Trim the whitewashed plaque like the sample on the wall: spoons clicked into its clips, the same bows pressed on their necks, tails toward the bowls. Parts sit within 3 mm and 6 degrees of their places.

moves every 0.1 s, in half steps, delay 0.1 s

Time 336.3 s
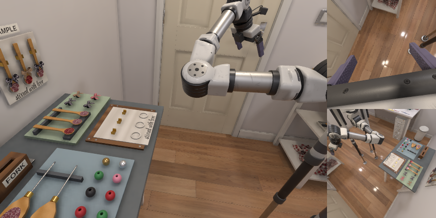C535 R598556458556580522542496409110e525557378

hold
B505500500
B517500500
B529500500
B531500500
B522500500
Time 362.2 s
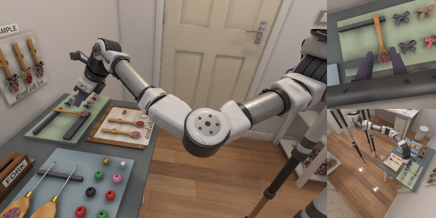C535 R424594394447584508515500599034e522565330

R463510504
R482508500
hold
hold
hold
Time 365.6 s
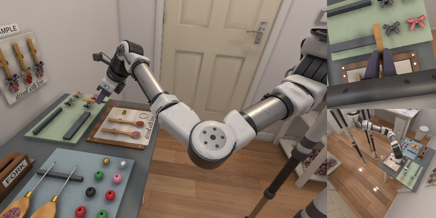C535 R444596401446584508514500599010e527572325

R594520515
R580526514
R556530511
R531528504
R513516502
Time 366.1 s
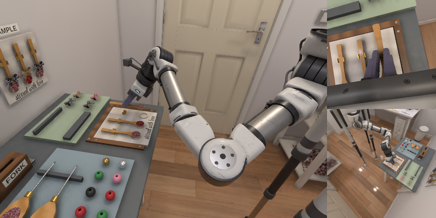C535 R466601404446584508514500599010e533580320

R504506502500502500500
hold
hold
R501514499
R503528500
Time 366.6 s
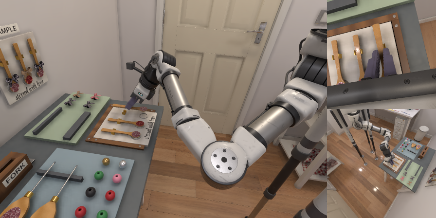C535 R468603404446584508515500599010e534581320

R503530500500502500500
R500522500
R500514500
R500508500500500500510
hold
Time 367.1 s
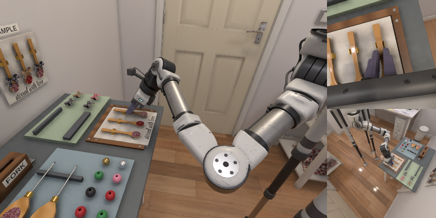C535 R468609404446584509516500599010e536584319

hold
R500500500
hold
hold
R499498501
R491486502
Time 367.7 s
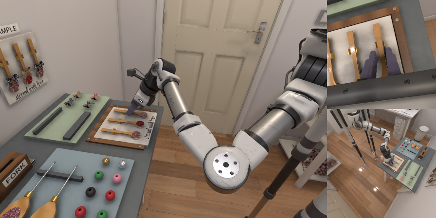C535 R468609404446584508516500599020e537584319

R486474502
R489480502
hold
hold
R500498500500500500480
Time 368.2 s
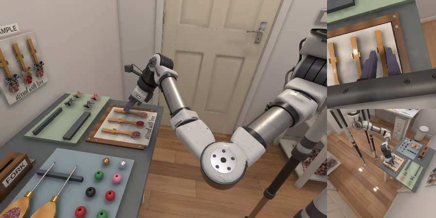C535 R466606405446584508516500599020e534582320

hold
R500500500
hold
R499502499
R499512499
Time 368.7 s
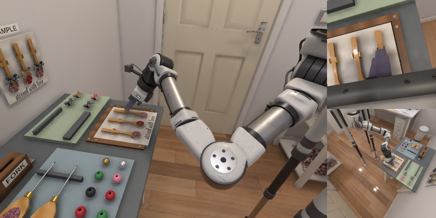C535 R466606405446584509516500599000e534582320

R497524500
R497532500
R499534501
R499538501
R499534501499500496520
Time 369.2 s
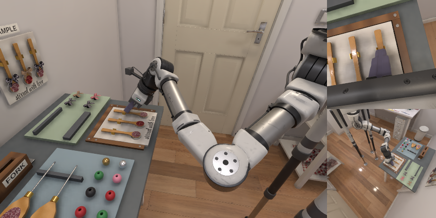C535 R466608405444583509516500599000e536584320

R500516500
R504500499
R509504498
R513508496500498500480
hold
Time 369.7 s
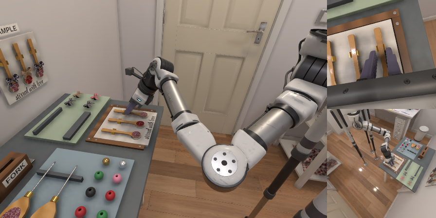C535 R467609404446584509516500599020e536583320

hold
hold
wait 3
R500498500
R500494500
hold
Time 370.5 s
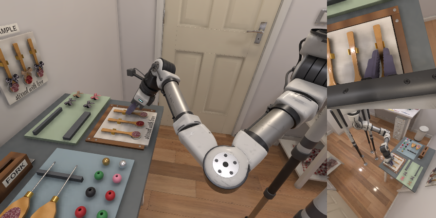C535 R468609404446584508515500599009e536584319

hold
hold
R500504500
R500508500500500500512
hold
hold
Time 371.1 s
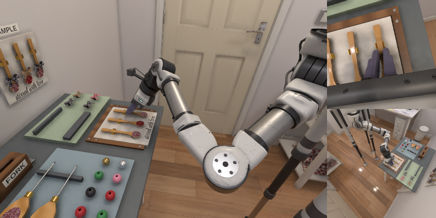C535 R468609405446584508515500599009e536584319

hold
hold
hold
R500498500
R496480501
R487460501
